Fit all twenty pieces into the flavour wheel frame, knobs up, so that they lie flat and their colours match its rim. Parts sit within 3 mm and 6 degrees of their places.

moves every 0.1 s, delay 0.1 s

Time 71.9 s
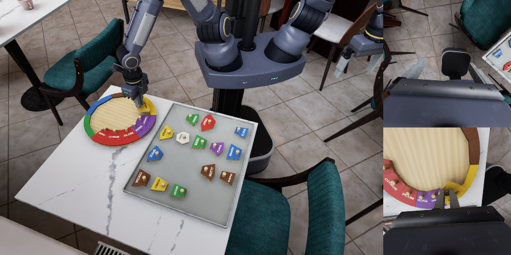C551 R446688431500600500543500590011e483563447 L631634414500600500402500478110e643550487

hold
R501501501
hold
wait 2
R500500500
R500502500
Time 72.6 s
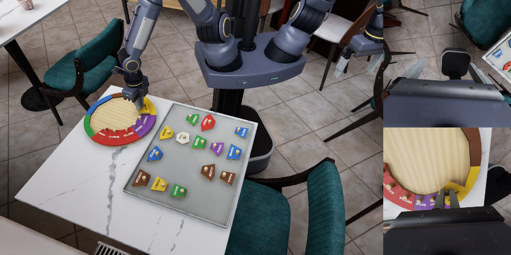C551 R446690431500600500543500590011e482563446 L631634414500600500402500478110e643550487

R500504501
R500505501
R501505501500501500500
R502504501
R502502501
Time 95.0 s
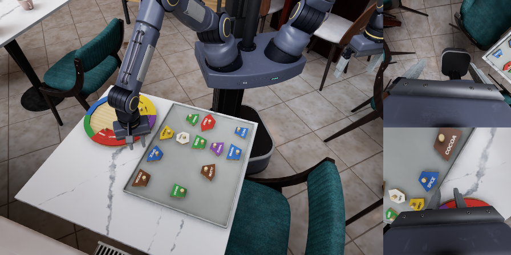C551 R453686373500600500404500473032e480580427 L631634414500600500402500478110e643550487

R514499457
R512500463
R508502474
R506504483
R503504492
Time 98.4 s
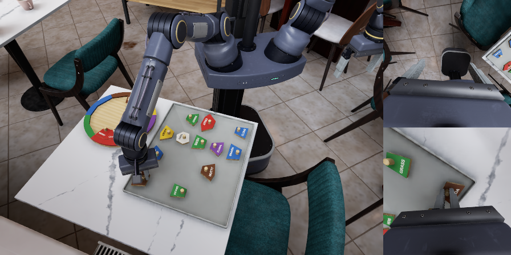C551 R459692352500600500403500474011e483593415 L631634414500600500402500478110e643550487

R493473520500506500500
R488478532500510499500
R484487542500514500500
R481494548500516500500
R480498549500516500500
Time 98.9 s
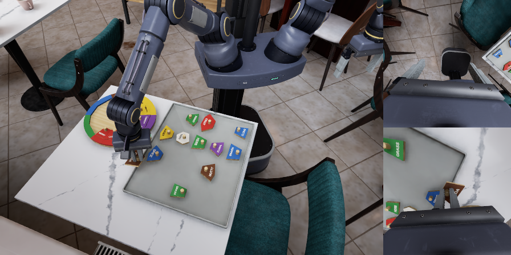C551 R452683369500600500400500494011e481579427 L631634414500600500402500478110e643550487

R481499549500516500500
R480499550500516500500
R480499550500516500500
R480499550500516500500
R481499549500516500500
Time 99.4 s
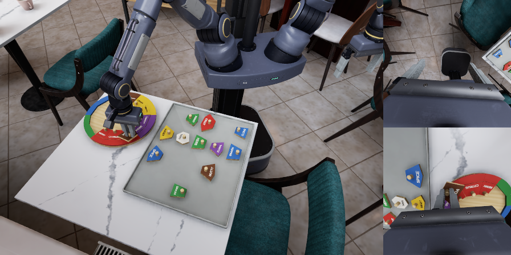C551 R442684395500600499403500523011e478570439 L631634414500600500402500478110e643550487

R480499550501516500500
R480499550501517500500
R481499549500516500500
R481499550500516500500
R480499550500516500500
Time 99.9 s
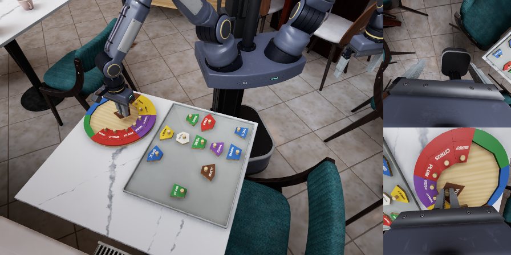C551 R431684421500600500414500551011e475566449 L631634414500600500402500478110e643550487

R481499547500515500500
R483499544500514500500
R486501537500512500500
R489503529500510500500
R493508520500506500500
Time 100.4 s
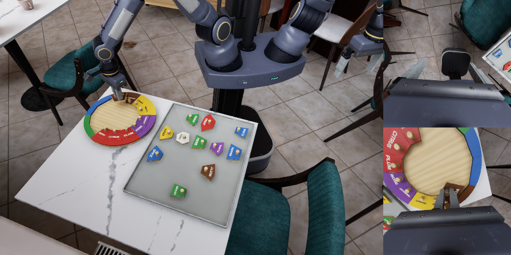C551 R423684442500600500428500570011e472566455 L631634414500600500402500478110e643550487

R496512512501503500500
R499513505
R500509502500501500500
R501505501
hold
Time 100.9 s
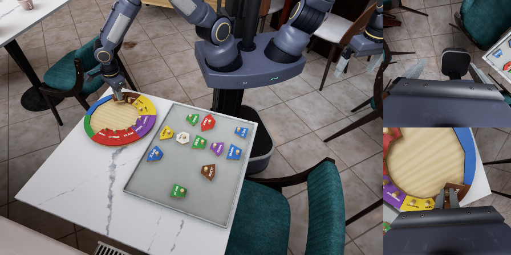C551 R422690445500600500431500572011e469569454 L631634414500600500402500478110e643550487

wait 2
R500499501
R500501501500499500500
R500502501
R500504501
R501504501
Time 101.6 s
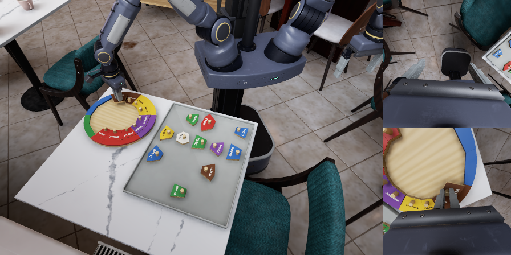C551 R422691445500600500430500572011e468570454 L631634414500600500402500478110e643550487

R502505502
R502504503
R501503502
hold
hold
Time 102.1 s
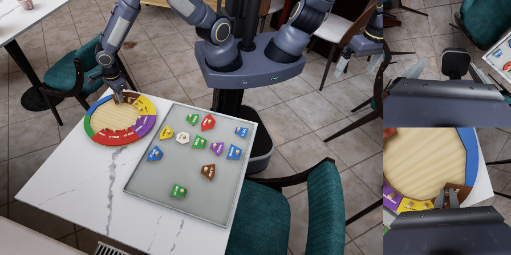C551 R422693445500600500430500572011e467571453 L631634414500600500402500478110e643550487

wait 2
R501499501499500501513
hold
R500499501500500500500
R500499501
hold
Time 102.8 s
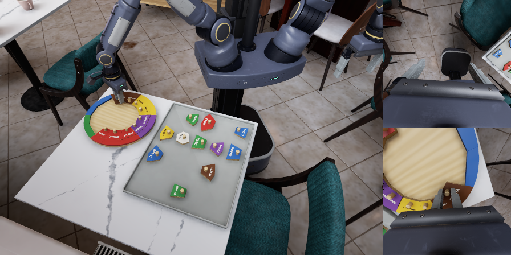C551 R422693445500600500430500572024e467571454 L631634414500600500402500478110e643550487

hold
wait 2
R501491501
R502484500
R508482497500498500500
R517486492500496500508
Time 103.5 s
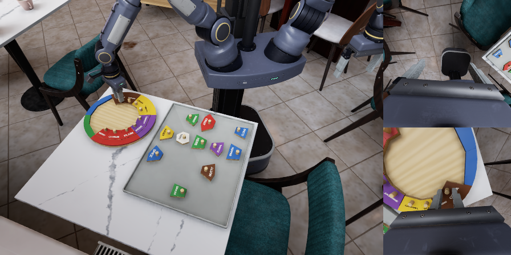C551 R423689445500600500430500571024e470568455 L631634414500600500402500478110e643550487

R531491485500492500500
R541496479500488500500
R548498475500486500500
R550499474500486500500
R550499474499487500500
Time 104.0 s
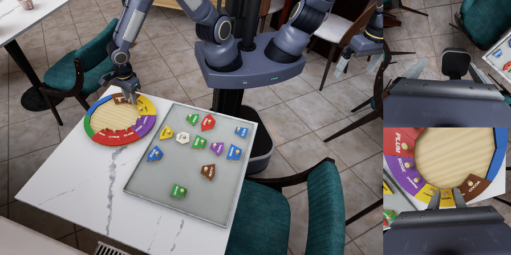C551 R442686434500600500418500557032e479561455 L631634414500600500402500478110e643550487

R551499473499486500500
R551499474500486500500
R551500474500486499500
R551500473500486499500
R551499473500486500500
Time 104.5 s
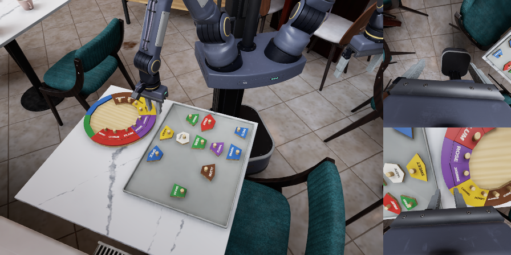C551 R465686421500600500407500537032e486559452 L631634414500600500402500478110e643550487

R550499474500486500500
R551499474500486499500
R551499473500486499500
R550499473499486500500
R550499474499486500500
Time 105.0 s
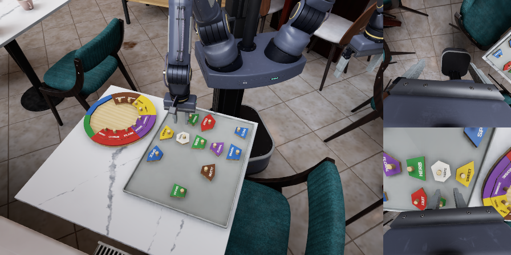C551 R495686404500600500400500509032e497559441 L631634414500600500402500478110e643550487

R550499474500486500500
R549500474500486500500
R549500474500486499500
R550499473500486499500
R549499474499486500500
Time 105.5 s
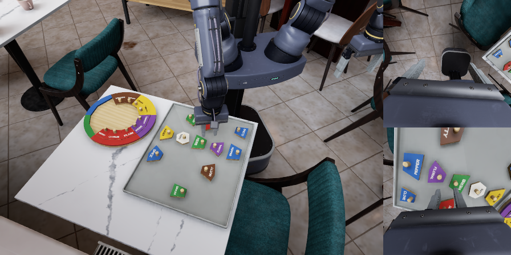C551 R521686390500600500401500483032e509563430 L631634414500600500402500478110e643550487

R543500478499488500500
R536501482500490500500e514512485
R526502486500493499500e509511487
R517504491499495499500e507508490
R509504496
